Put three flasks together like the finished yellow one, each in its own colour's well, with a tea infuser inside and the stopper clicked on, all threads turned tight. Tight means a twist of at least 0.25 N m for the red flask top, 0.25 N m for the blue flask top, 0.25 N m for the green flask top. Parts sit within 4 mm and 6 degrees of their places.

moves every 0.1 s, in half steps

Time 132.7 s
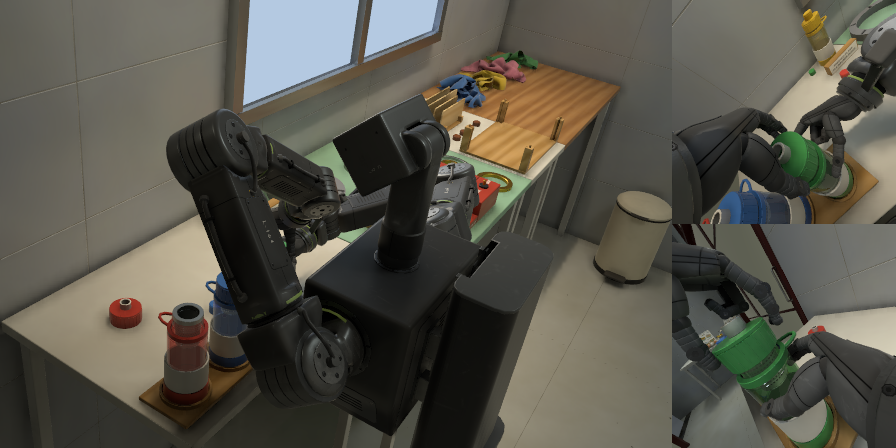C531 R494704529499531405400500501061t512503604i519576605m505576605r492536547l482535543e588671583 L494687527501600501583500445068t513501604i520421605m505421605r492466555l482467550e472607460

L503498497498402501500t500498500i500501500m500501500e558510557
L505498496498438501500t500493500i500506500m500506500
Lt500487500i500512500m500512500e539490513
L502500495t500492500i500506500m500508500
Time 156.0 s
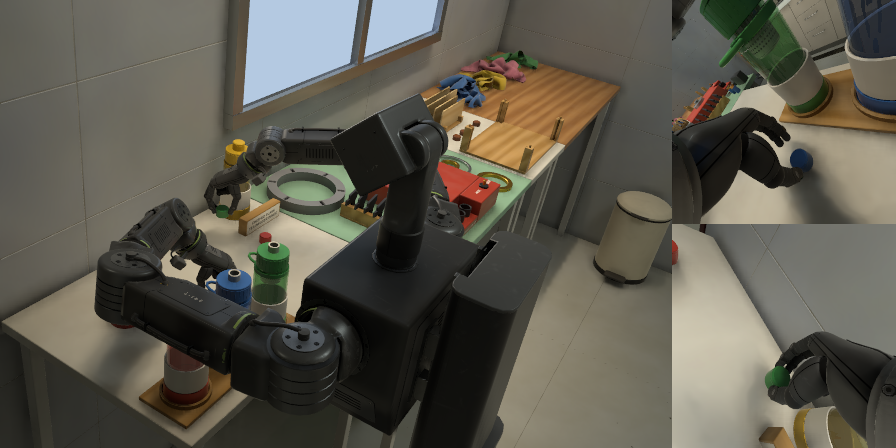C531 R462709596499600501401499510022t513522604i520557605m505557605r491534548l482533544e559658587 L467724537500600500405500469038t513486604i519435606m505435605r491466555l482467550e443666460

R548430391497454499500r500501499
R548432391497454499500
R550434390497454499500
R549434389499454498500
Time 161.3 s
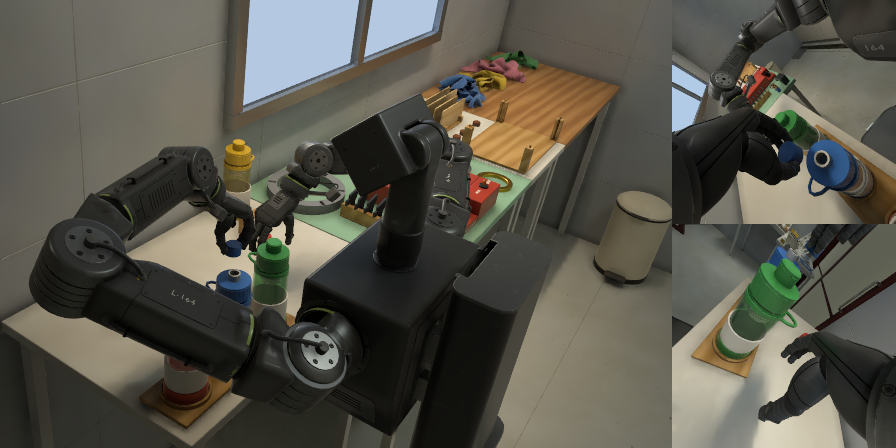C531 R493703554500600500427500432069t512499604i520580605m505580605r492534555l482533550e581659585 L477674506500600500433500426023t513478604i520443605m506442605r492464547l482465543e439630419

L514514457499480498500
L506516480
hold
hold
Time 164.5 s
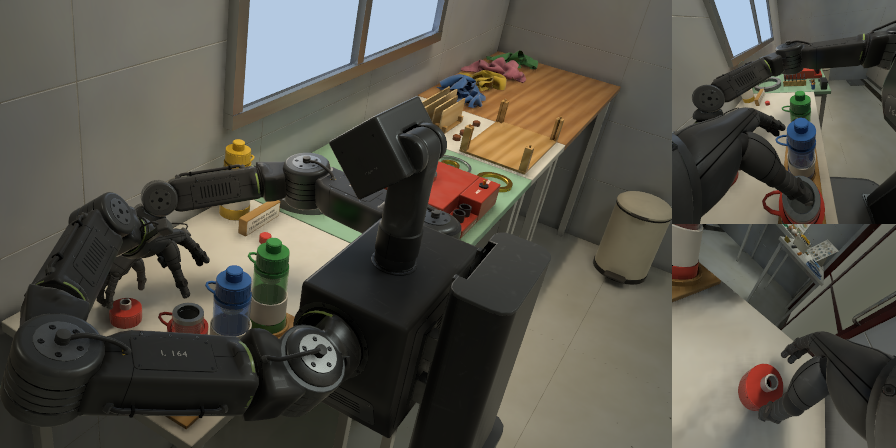C531 R424720524500600500440500420069t512499604i520580605m505580605r492534555l482533550e508667562 L462675484558581495490501400081t513508604i520413605m506414605r492466556l482467550e441642391

L470516467498470466500
L470520467498470466500
L470520467501470467500
L470522467502470466500
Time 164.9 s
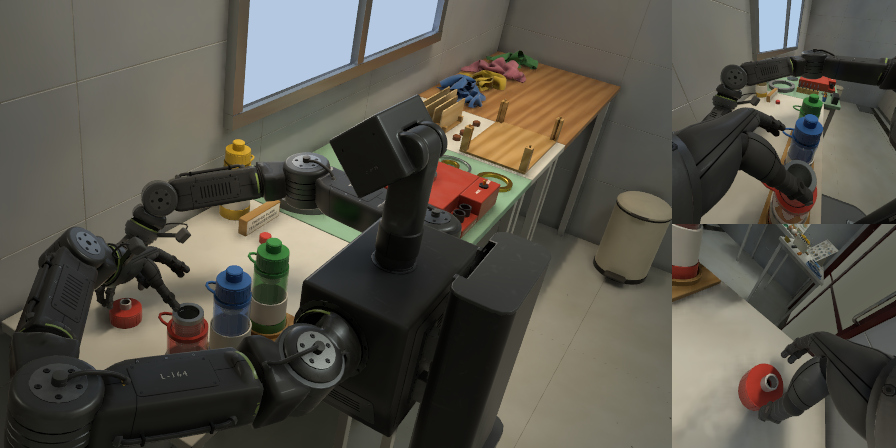C531 R424720524500600500440500420069t512499604i520580605m505580605r492534555l482533550e508666562 L457678479574567507509500400081t513508604i520413605m506414605r492466556l482467550e444649381

L470524467505470467500
L472526466505470467500
L472530466507470466500
L472534466508470468500
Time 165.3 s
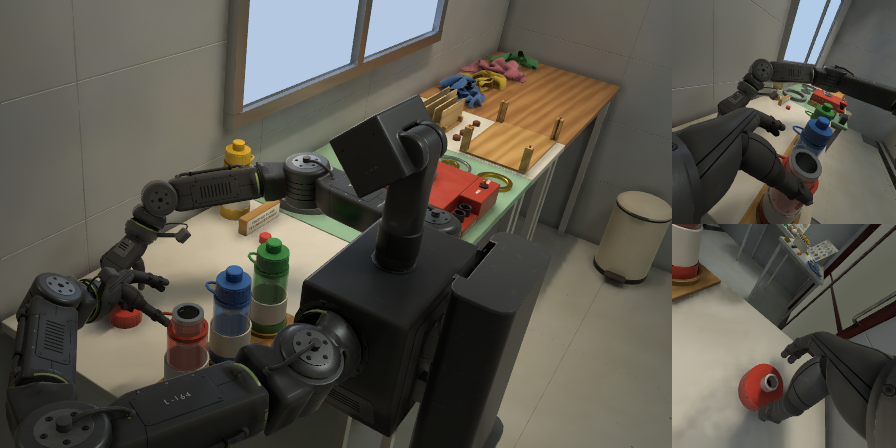C531 R424720524500600500440500420069t512499604i520580605m505580605r492534555l482533550e508666562 L452683473583550524527500404081t513508604i520413605m506414605r492466556l482467550e449656373

L472542466510468469500
L475552468511470471500
L482568475509476476500
L488584483508484483500
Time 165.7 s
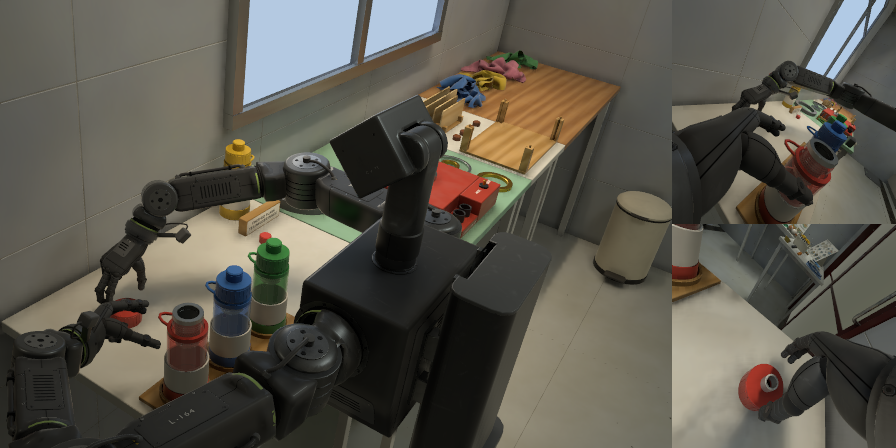C531 R424720523500600500440500420069t512499604i520580605m505580605r492534555l482533550e508666562 L447692468585534541543500410081t513508604i520413605m506414605r492466556l482467550e454662366

R503500501 L494584492504492489500
L498574495
L501550497
L504526500
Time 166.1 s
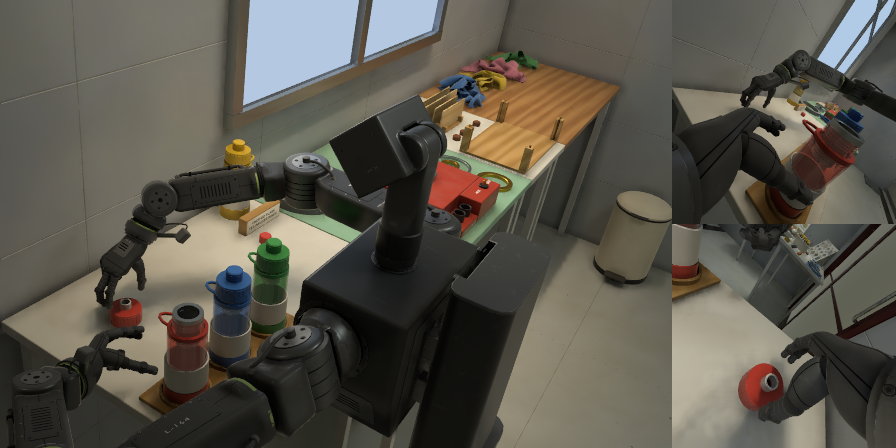C531 R424720524500600500440500420069t512499604i520580605m505580605r492534555l482533550e508667562 L446704468585530543545500411081t513508604i520413605m506414605r492466556l482467550e454669366

hold
hold
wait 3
R503498503
R504498505 L503498503
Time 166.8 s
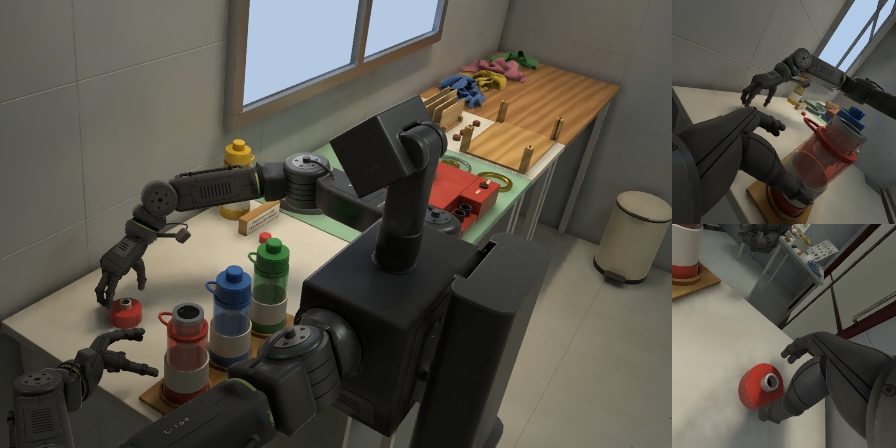C531 R424720524500600500440500420069t512499604i520580605m505580605r492534555l482533550e508667562 L446705468585530543545500411081t513508604i520413605m506414605r492466556l482467550e454670367

hold
hold
hold
hold
R504520500
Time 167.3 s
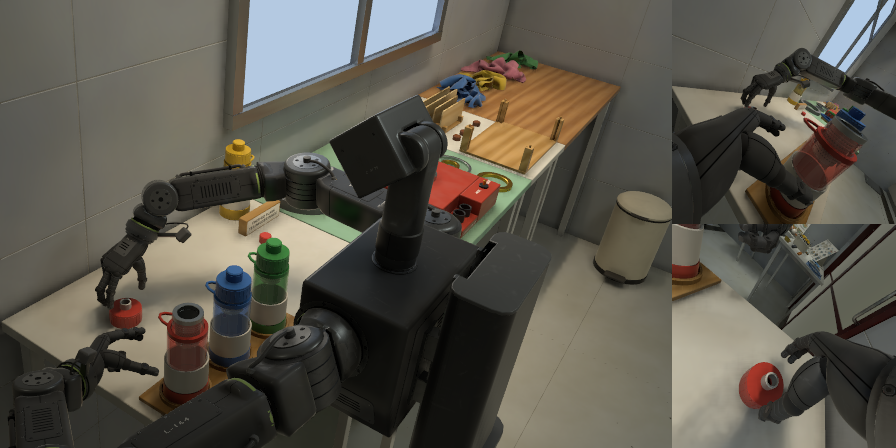C531 R424720524500600500440500420069t512499604i520580605m505580605r492534555l482533550e508667562 L447705468585530543545500411081t513508604i520413605m506414605r492466556l482467550e454670367

R504540500
R504552500
R504546498t500504500i500496500m500497500
R504530498t500509500i500490500m500492500
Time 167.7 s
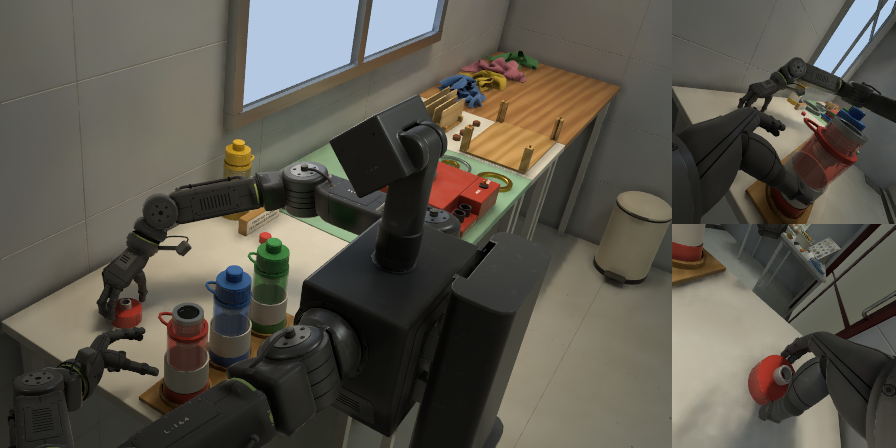C531 R424728524500600500440500420065t512501604i520577605m505578605r492534555l482533550e508671562 L447705468585530543545500411081t513508604i520413605m506414605r492466556l482467550e454670367

R502514499t500513500i500488500m500488500
R503504501t500503500i500498500m500499500
Rt501509501i500497501m500499500r500500499l500500499
Rt501517499i499494500m500496499r500500497l501500498
R503498501t501519499i499490500m500492499
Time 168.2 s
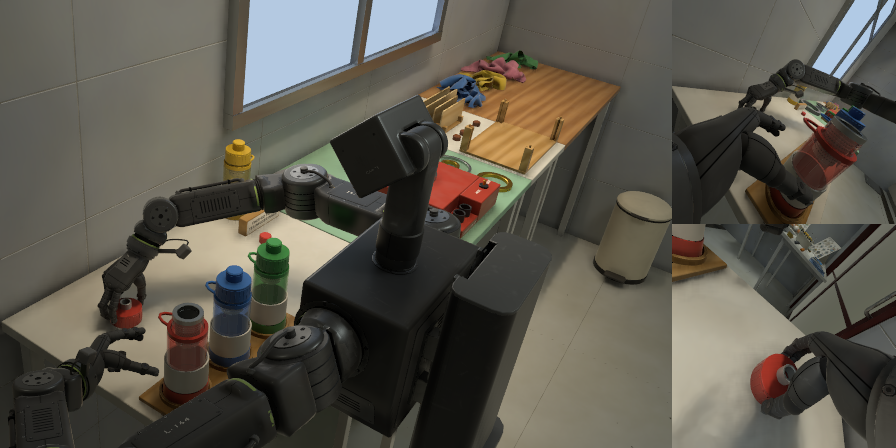C531 R424729524500600500440500420056t512505605i520574605m505575605r492534554l482533549e508672561 L447705468585531543545500411081t513508604i520413605m506414605r492466556l482467550e454670367

R504482498t501519499i499488500m500491499l501500498
R506458495500498500500m500490499r500500498l500500498
R515424485t501519498r500500498
R526396471500494500500i499489499m500491499r500500498l500500498e512440517
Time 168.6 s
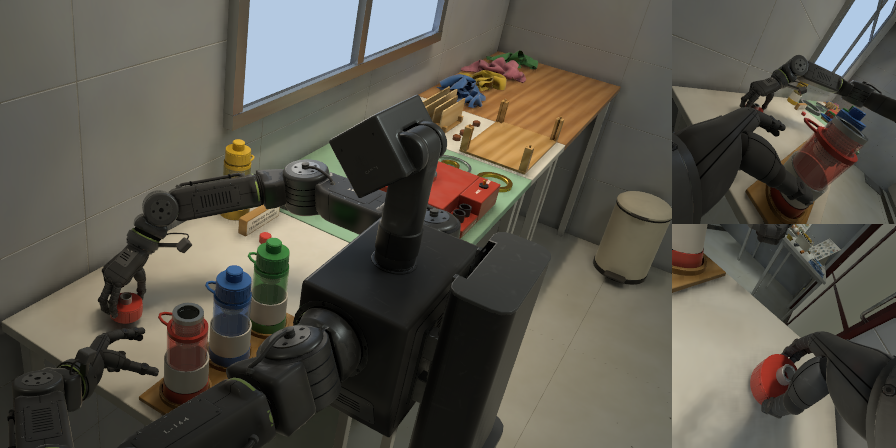C531 R425724523500600500440500420055t512505605i520573606m505574605r492534551l482533546e508669562 L446705468585530543545500411081t513508604i520413605m506414605r492466556l482467550e454670367

R539384454500492500500e511428515
R549382443500490500500t502519498r500500498l500501498
R558390433499490498500
R562396427499488498500
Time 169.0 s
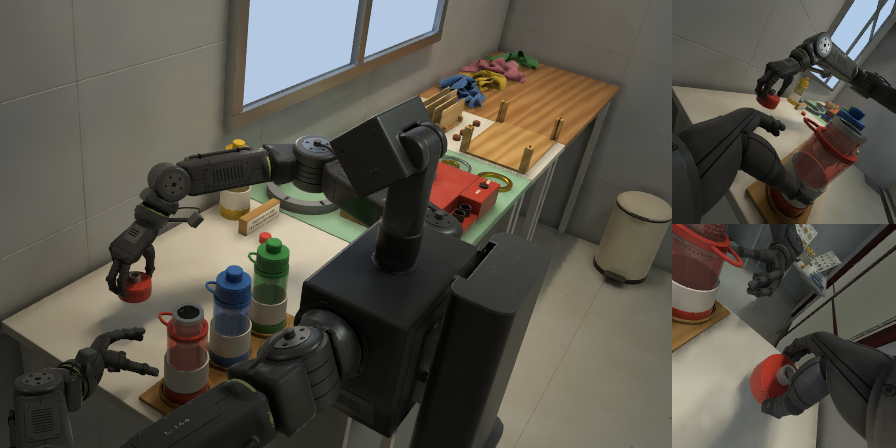C531 R432704514499600500444500417055t512505605i520573605m505574605r492534549l482534544e511657566 L447705468585530543545500411081t513508604i520413605m506414605r492466556l482467550e454670367

R565402421499488498500r500501499l500501499
R568406417499486498500e506442495
R571412414499486498500e505442491
R573416413499486498500e502444486 Le501504502
